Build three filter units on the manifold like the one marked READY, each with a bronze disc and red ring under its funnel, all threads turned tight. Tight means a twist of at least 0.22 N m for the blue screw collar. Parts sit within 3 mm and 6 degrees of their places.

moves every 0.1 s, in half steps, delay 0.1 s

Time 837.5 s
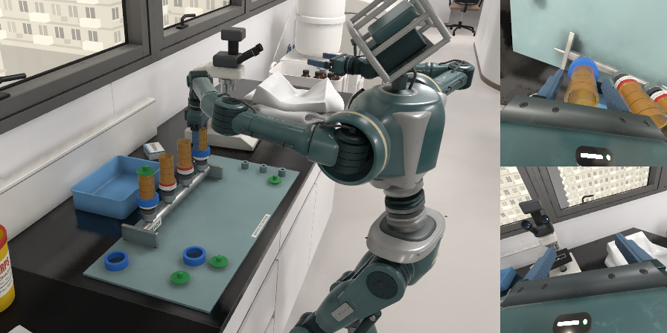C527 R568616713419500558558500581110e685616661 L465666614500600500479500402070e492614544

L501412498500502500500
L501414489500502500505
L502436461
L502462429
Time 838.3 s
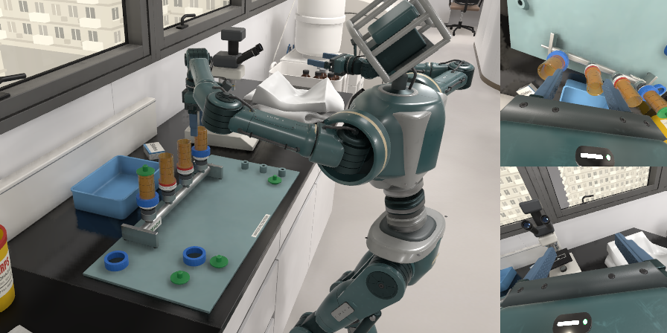C527 R568616712419500558558500581110e685616661 L466647593499600501478501402075e488604524

L504538394
L504540394
L506542395
L507544398e522520404
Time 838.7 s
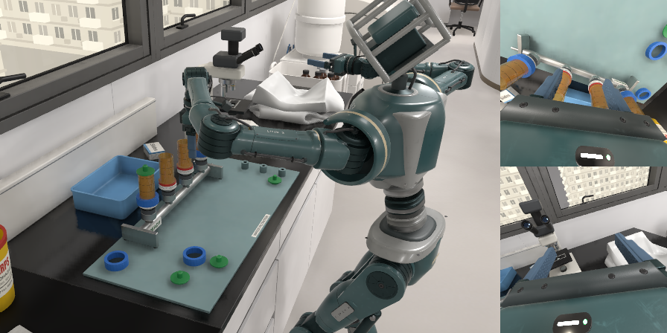C527 R568616713419500558558500581110e685616661 L467654570499600501478501402075e488610501

L504546399498500499500
L504546401
L505548402
L505548402
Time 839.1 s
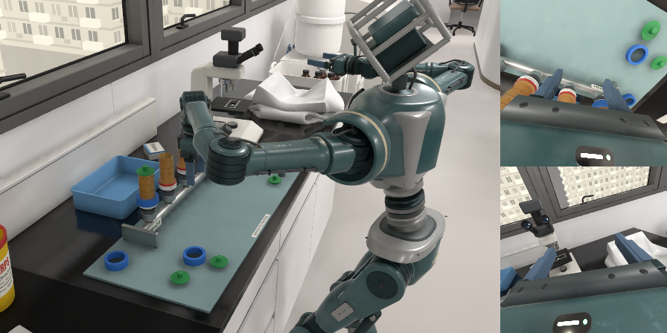C527 R568616713419500558558500581110e685616661 L468664549500600500478500402075e493615480

L505550402
L503550403
L504552405
L503554410
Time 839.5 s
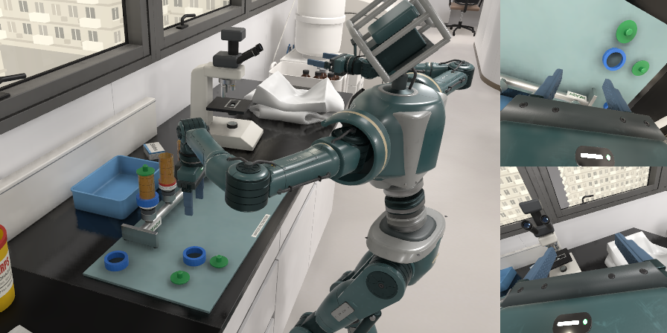C527 R568616713419500558558500581110e685616661 L469675527500600500478500402075e504620463

L502550420
L504546435
L503538454499498502500
L500528473
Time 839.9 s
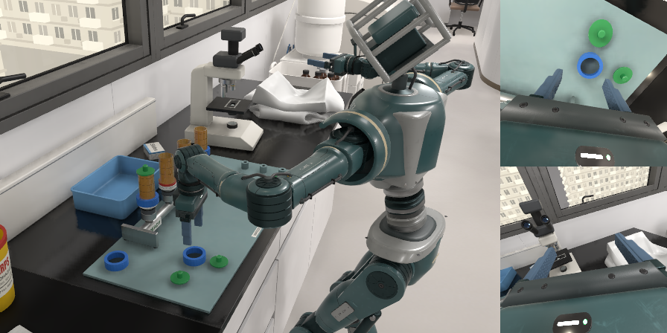C527 R568616712419500558558500581110e685616661 L470686511500600500478500402075e515622453

L499518488500500500500
L500510496
hold
hold
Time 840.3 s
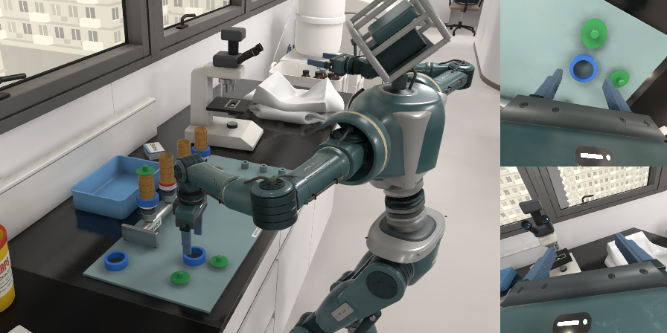C527 R568616713419500558558500581110e685616661 L470689509500600500478500402075e517623451

hold
L502510501
L504520500
L504536500
L503544499
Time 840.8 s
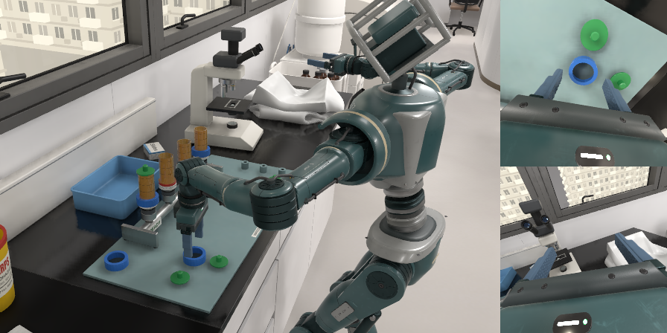C527 R568616713419500558558500581110e685616661 L471692509500600500478500402075e517623451

L500538500
L500524500
L500512500
L500504500
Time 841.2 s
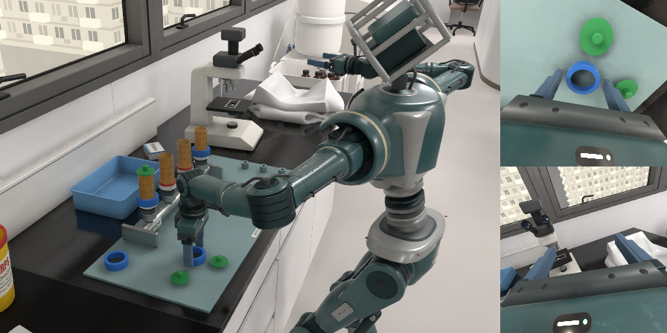C527 R568616713419500558558500581110e685616661 L471699509500600500478500402075e516623452

hold
L500500500500500500480
hold
hold
hold
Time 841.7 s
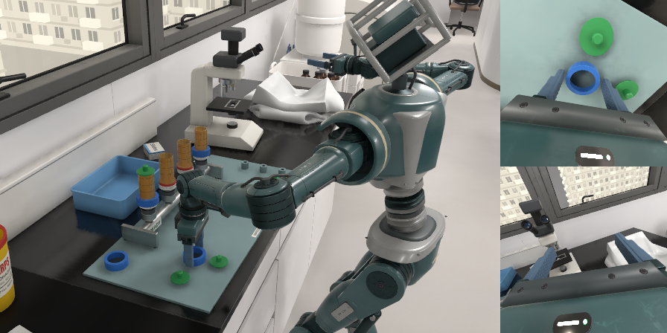C527 R568616713419500558558500581110e685616661 L471700509500600500478500402065e516623452

hold
hold
L500500500500500500495
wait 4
L500496500500500500490
L500492500
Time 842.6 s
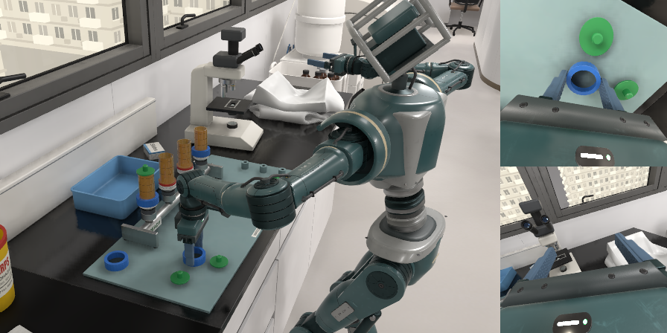C527 R568616713419500558558500581110e685616661 L471700509500600500478500402059e516623452

L502480505
L503466511
L505448525
L507434539
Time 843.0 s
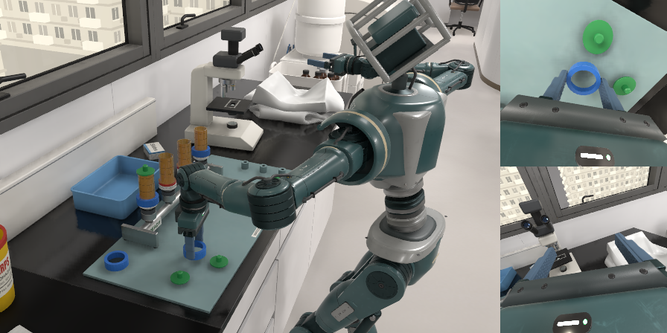C527 R568616712419500558558500581110e685616661 L471694510500600500478500402059e516623452

L507426557
L506426568
L501428577
Re501500498 L498430580e448478554
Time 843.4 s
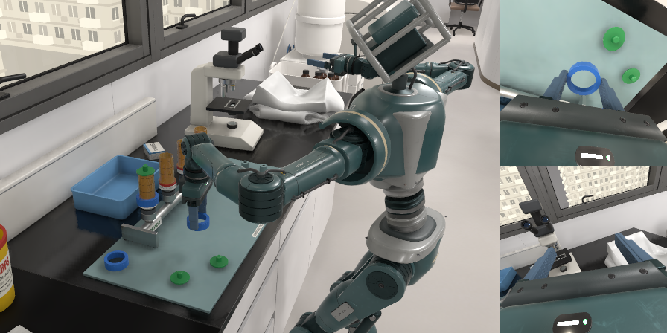C527 R568616713419500558558500581110e685616661 L473678523500600500478500402059e511622456

L493432584
L490434585
L488440586
L484442588
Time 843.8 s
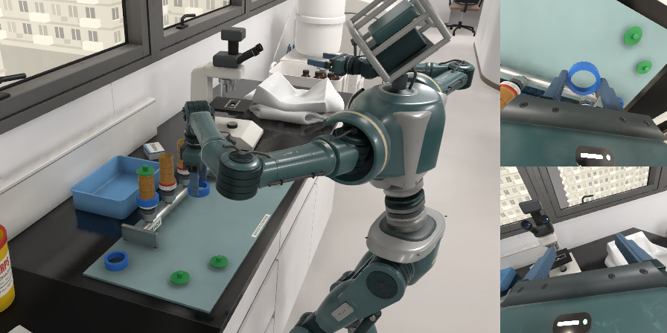C527 R568616713419500558558500581110e685616661 L471664541500600500478500402059e500617469

L481444589
L477446589
L471450591
L471454593e479464599
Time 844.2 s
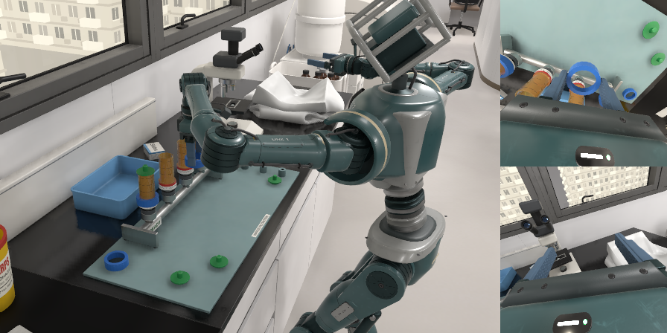C527 R568616712419500558558500581110e685616661 L467652561500600500479500402059e491611488

L469460592
L464466587
L464482578
L467498569
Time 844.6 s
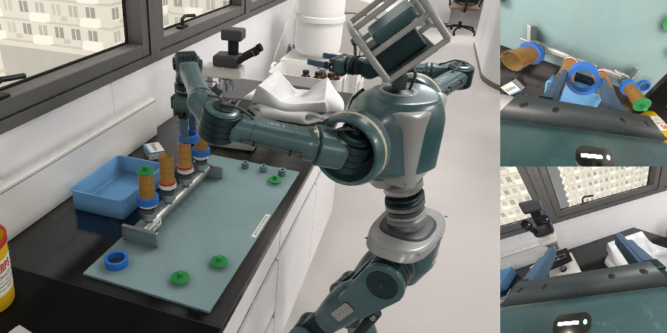C527 R568616713419500558558500581110e685616661 L460643580500600500479500402059e488605509

L476512546
L485520524
L494518508
L499510502
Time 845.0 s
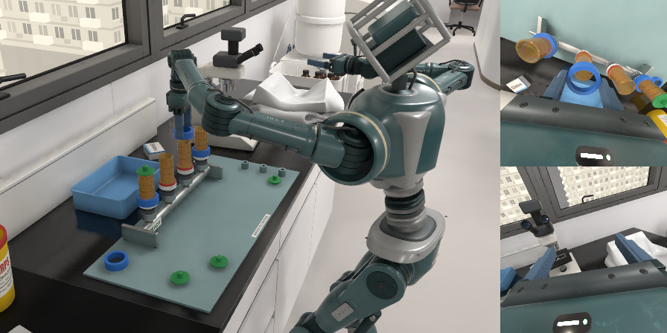C527 R568616712419500558558500581110e685616661 L456646589500600500479500402059e488605522

L500504500
hold
hold
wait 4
L501508498
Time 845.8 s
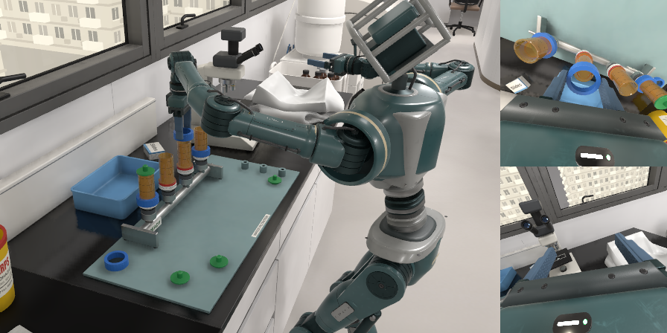C527 R568616713419500558558500581110e685616661 L456647589500600500479500402059e488606521

L503518499
L503530499
L500536500
L500532500
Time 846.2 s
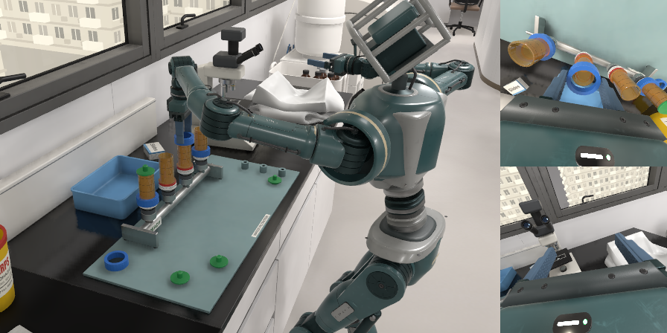C527 R568616713419500558558500581110e685616661 L456651588500600500478500402059e487607521

L500520500
L500508500
hold
L500500500
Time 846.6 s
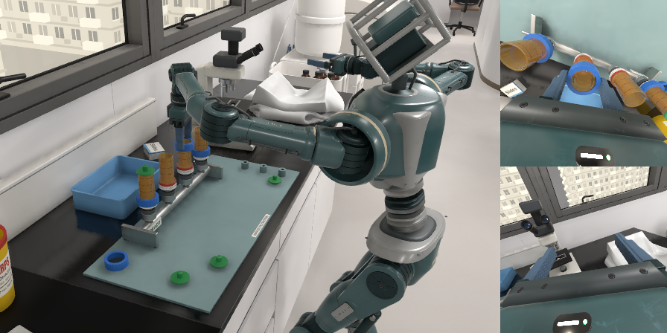C527 R568616713419500558558500581110e685616661 L456655588499600500478500402059e487609520

hold
L500502500
L500508500
L500516500
L500530500
L500542500
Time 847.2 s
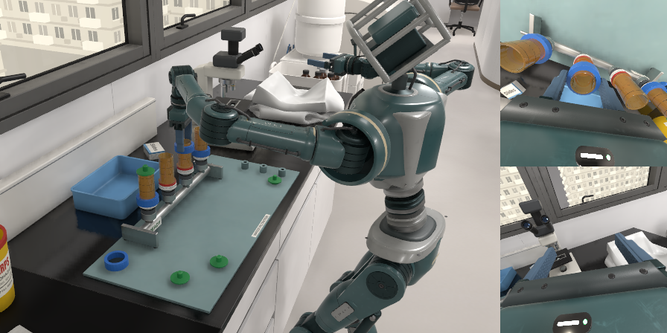C527 R568616713419500558558500581110e685616661 L456658588499600500478500402059e487610520

L500548500
L500550500
L500542500
L500534500
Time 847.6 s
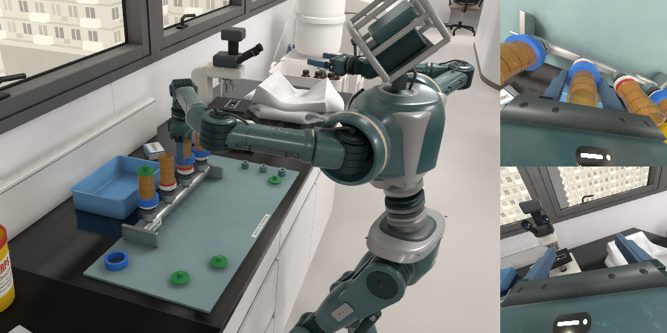C527 R568616713419500558558500581110e685616661 L456668588500600500478500402059e486614519

L500524500
L500518500
hold
hold
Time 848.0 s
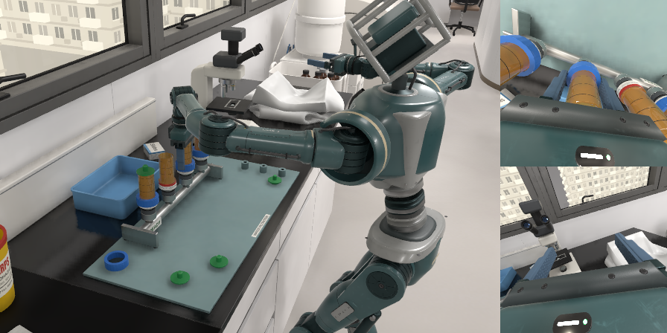C527 R568616713419500558558500581110e685616661 L456672589499600500478500402059e486617519

hold
L500504500498500499512
L500502500
L500496500
L500490500
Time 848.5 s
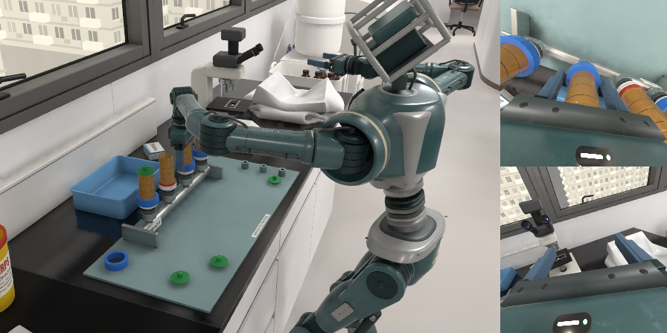C527 R568617713419500558558500581110e685616661 L456673589500600499478499402070e486617520

L500478500
L500464500
L500442500
L500424500
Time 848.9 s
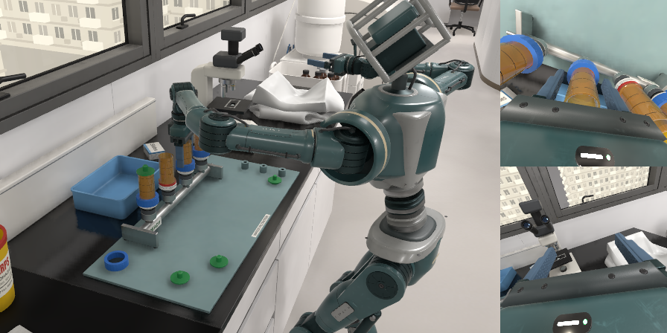C527 R568616713419500558558500581110e685616661 L456667588500600500478499402070e486614520

L499408497500498500500e507456504
L496404491500496500505e509454500
L487414469500492500500e507460486
L478430442500490500500
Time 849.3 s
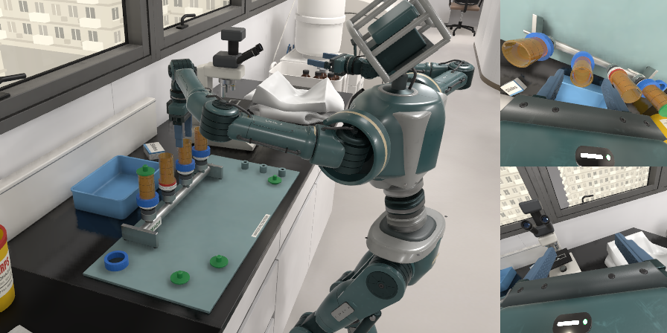C527 R568616713419500558558500581110e685616661 L456650588500600500480500402074e487607520

L468450418500490500500
L464466408500488500500
L462480402500488500500
L461490401500488500500
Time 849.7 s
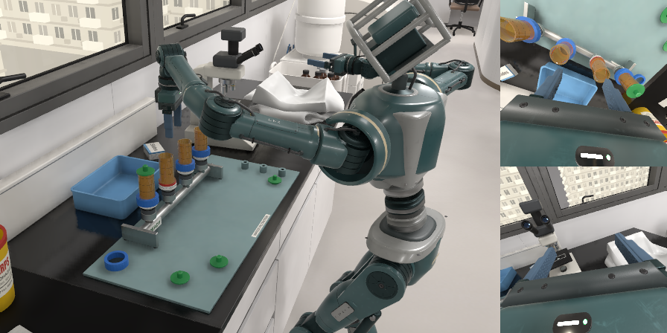C527 R568616712419500558558500581110e685616661 L450638572500600500488500401075e488603510

L460498399498488499500
L461504401500488500500
L461512401500486500500
L461518401500486500500
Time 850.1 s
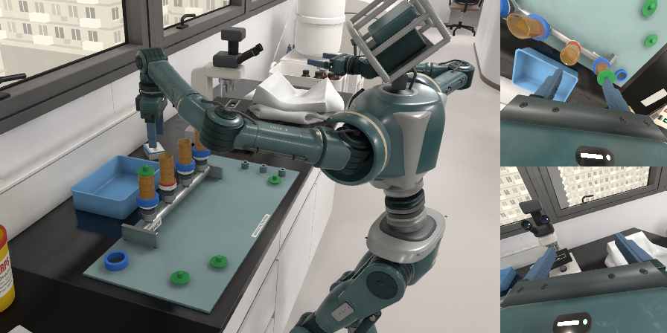C527 R568616713419500558558500581110e685616661 L440637548500600501498501400075e490605494

L462526402498488499500
L463534405499488502500e510512458
L463544409499488502500e510514463
L466550413500488500500e510518467
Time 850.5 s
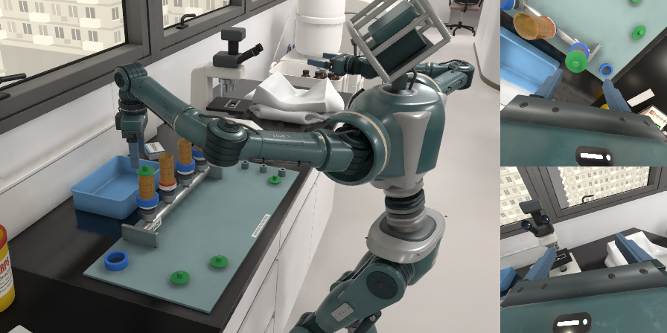C527 R568616713419500558558500581110e685616661 L432644527500600500508500400075e492609485

L468562421500488500500
L472572427499488502500
L475582438499486502500
L479590449500486500500
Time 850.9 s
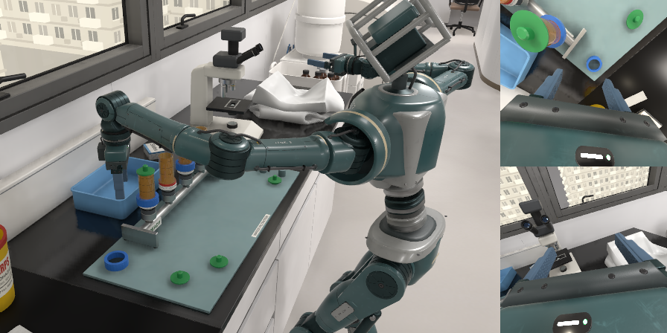C527 R568616713419500558558500581110e685616661 L426655512500600500515500401075e494613480

L484596461500488500500
L489596469500488500500
L494586481500490500500
L497574492500492500500
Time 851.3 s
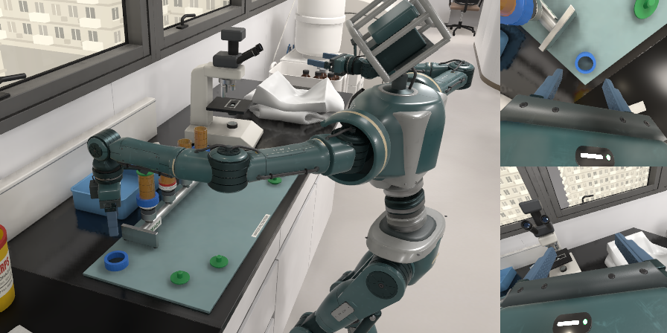C527 R568616713419500558558500581110e685616661 L423676503500600500525500403075e494619479

L499556497500494500500
L498538499500494500500
L498520499
L500510500
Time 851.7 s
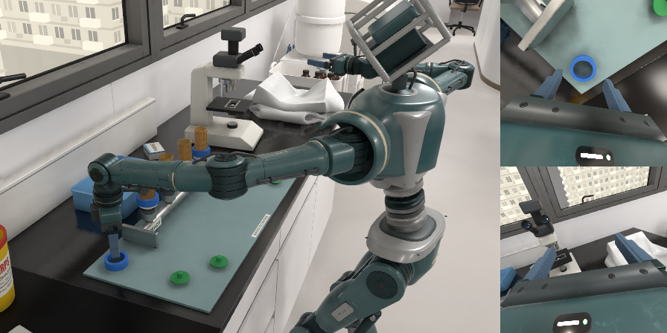C527 R568616713419500558558500581110e685616661 L422688502500600500530500404075e493624480

hold
hold
hold
L501510503
L501520503
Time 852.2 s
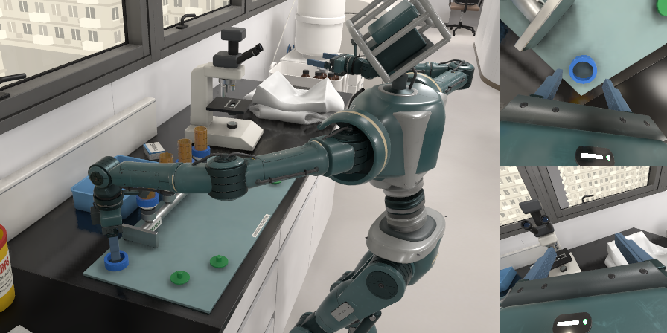C527 R568616713419500558558500581110e685616661 L422689502500600500530500405075e493624480

L501536503
L499544502
L499538502
L500524500
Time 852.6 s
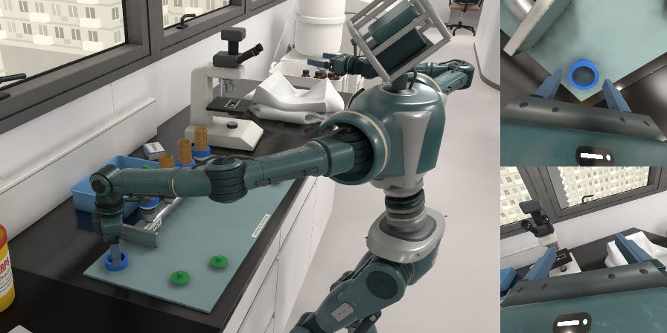C527 R568616712419500558558500581110e685616661 L422697502500600500530500405075e493627482

hold
L500502500
hold
L500500500500500500480
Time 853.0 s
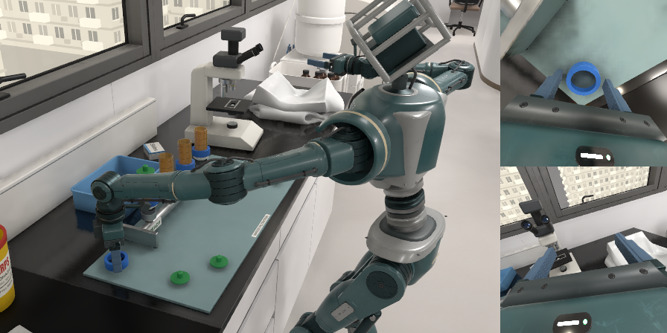C527 R568616713419500558558500581110e685616661 L422699502500600500530500405075e493628482

hold
hold
hold
hold
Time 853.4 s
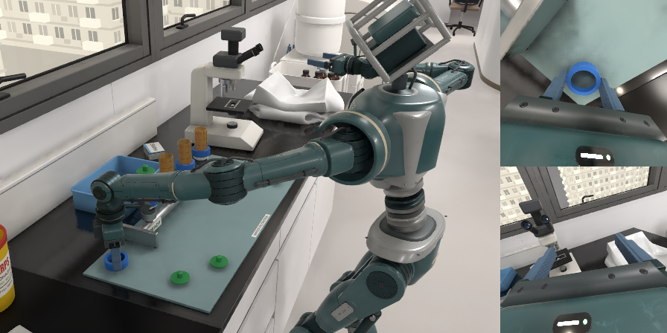C527 R568616713419500558558500581110e685616661 L422699502500600500530500405058e493628482

hold
L500500500500500500495
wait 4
L500498500500500500490
L500492500
L498478499
L500464500
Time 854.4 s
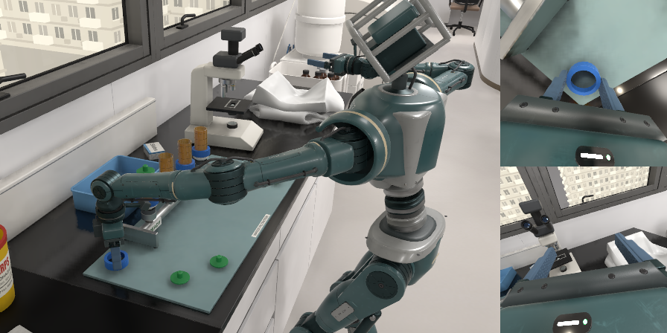C527 R568616713419500558558500581110e685616661 L422698502500600500530500405058e493628481

L502444501500502500500
L506426501500506500500
L525418508500510500500
L547418517500512500500
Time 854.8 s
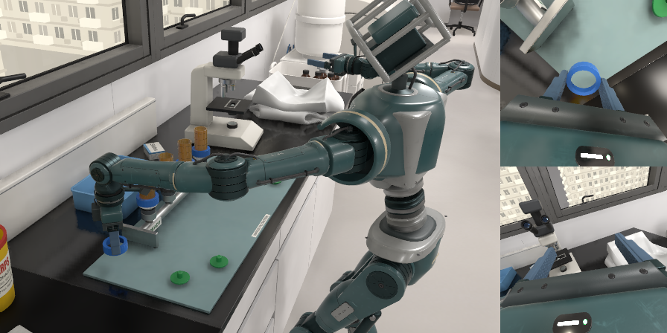C527 R568616713419500558558500581110e685616661 L423685503500600500527500404058e494624479

L564422528500516500500e531474453
L572430535500518500500e528478458
L576438545499518497500
L573442555499516497500
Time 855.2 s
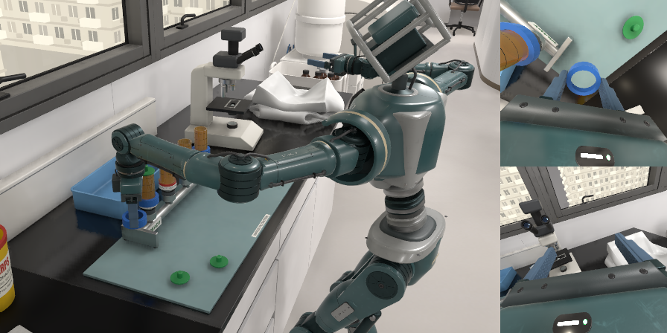C527 R568616713419500558558500581110e685616661 L437669509499600500516500401058e500618469

L566444565501516498500
L558448572501518498500
L546450582501518498500
L534452592501518498500
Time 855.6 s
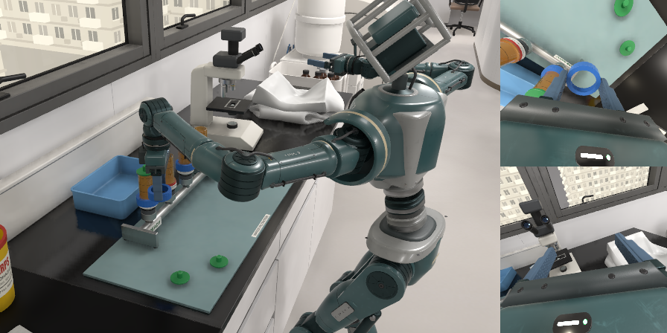C527 R568616712419500558558500581110e685616661 L451656525499600500501500400058e500616469

L521458596501518498500
L506462598500516500500
L490468598500516500500e465468581
L481474594500516500500
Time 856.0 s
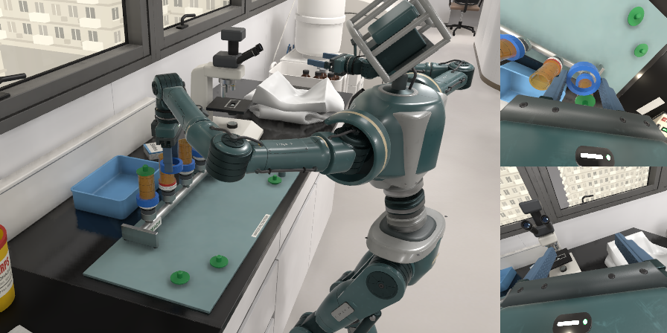C527 R568616712419500558558500581110e685616661 L453648543500600500491500400058e494612480

L473482583500514500500
L469492569502512501500
L475502550502510501500
L483508529
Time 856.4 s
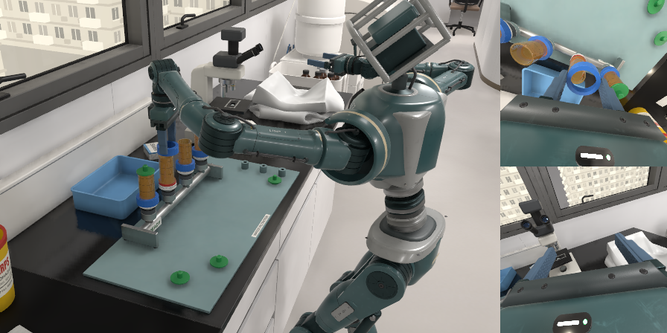C527 R568617713419500558558500581110e685616661 L448645560500600500481500402058e489607497

L491508513499504502500
L495506504
hold
L500502500
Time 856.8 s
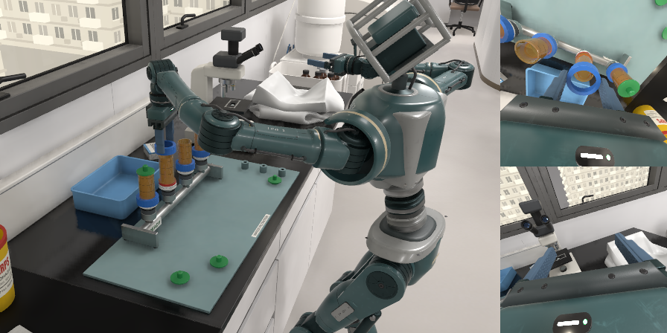C527 R568616713419500558558500581110e685616661 L446647563500600500478500402058e488607502

hold
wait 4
L501508498
L501520498
L501532498
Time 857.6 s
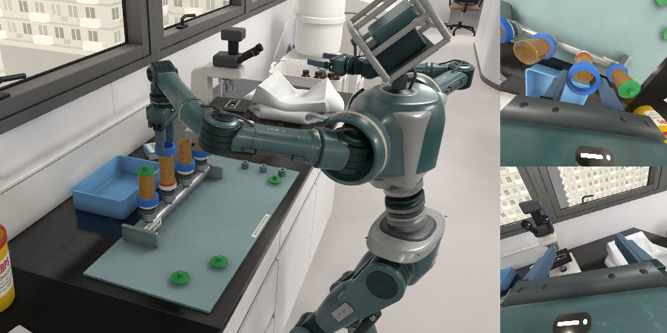C527 R568616713419500558558500581110e685616661 L446649563500600500478500402058e488608501

L500536500
L500530500
L500520500
L500510500
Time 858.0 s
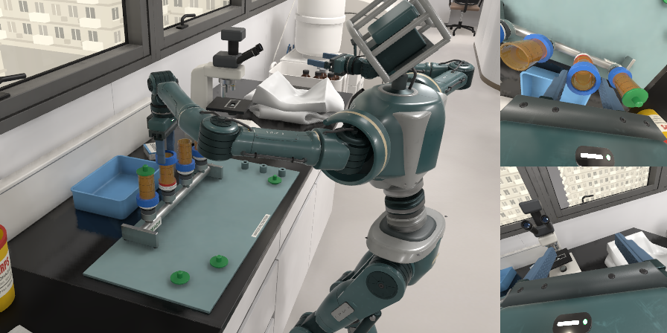C527 R568616713419500558558500581110e685616661 L446655563500600500478500402058e487611501

hold
hold
hold
L500506500
L500516500
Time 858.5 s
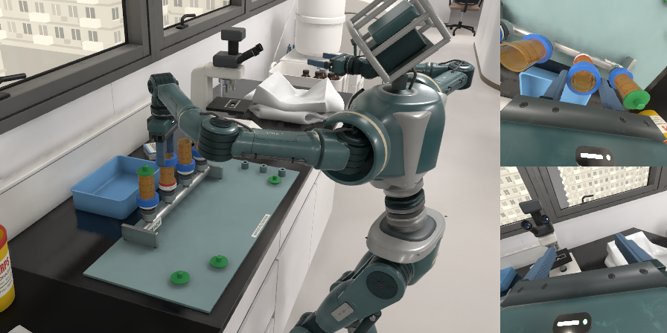C527 R568616713419500558558500581110e685616661 L446656563500600500478500402058e487611500

L500532500
L500544500
L500548500
L500548500
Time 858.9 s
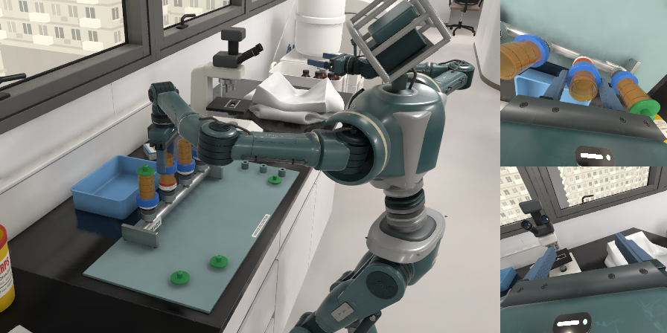C527 R568616713419500558558500581110e685616661 L446663563500600500478500402058e487614500

L500542500
L500534500
L500524500
L500518500
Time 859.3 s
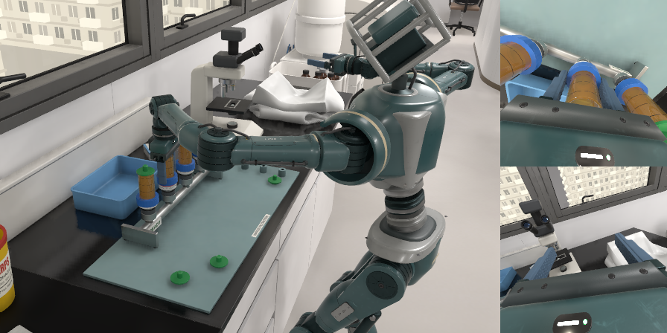C527 R568616713419500558558500581110e685616661 L446671563500600500478500402058e487617499

hold
hold
hold
L500504500500500500513
L500502500
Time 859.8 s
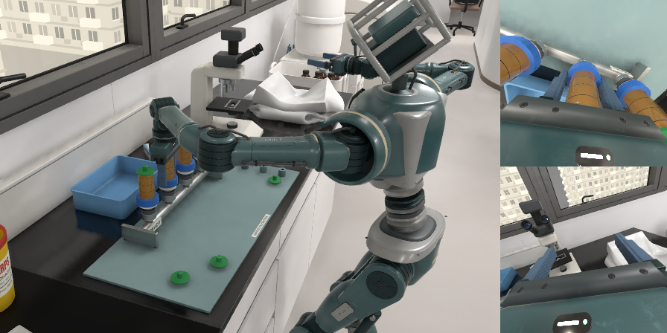C527 R568616713419500558558500581110e685616661 L446673563499600500478500402058e487618499

L498500499
L500490500
L500476500
L500460500
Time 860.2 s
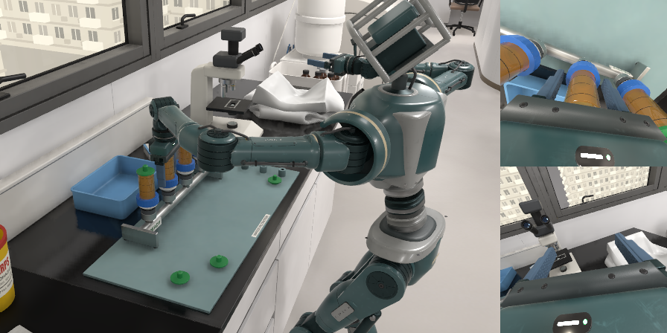C527 R568616713419500558558500581110e685616661 L446671563499600500478500402071e487617499

L500438500e503468504
L502422501
L503408499
L506410496
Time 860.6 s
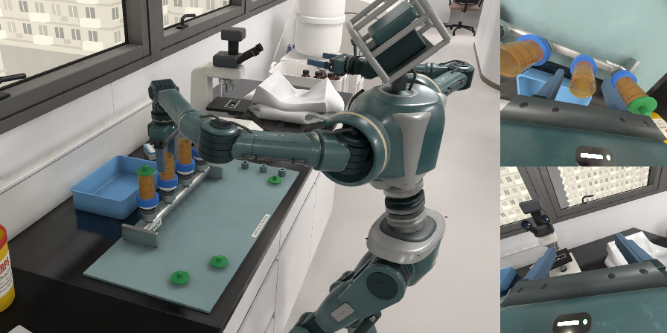C527 R568616713419500558558500581110e685616661 L447657563499600500478500402071e487612500

L525426490
L541450485
L540476482
L531496487
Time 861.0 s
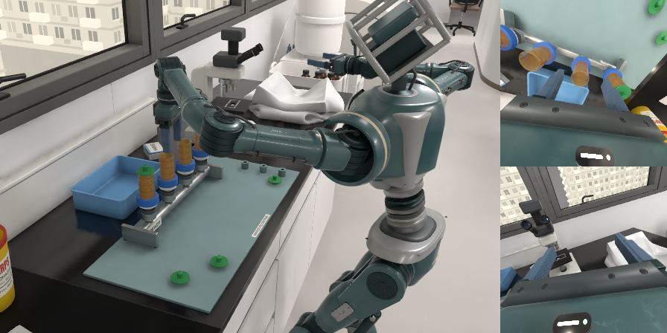C527 R568616713419500558558500581110e685616661 L452643560499600500478500402071e489607498

L517506493
L507506499
hold
L500502500
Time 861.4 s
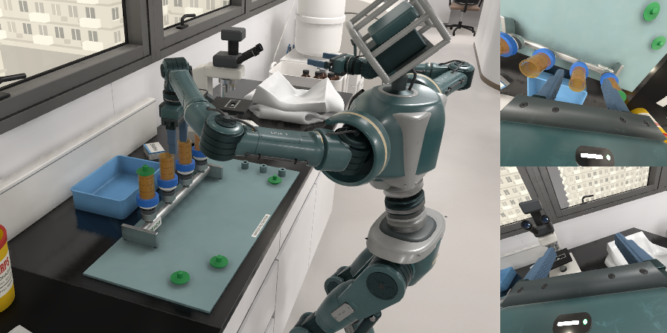C527 R568616713419500558558500581110e685616661 L456644559499600500478500402071e489607494

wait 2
B500500501
B502505510
B505513523
B507518533
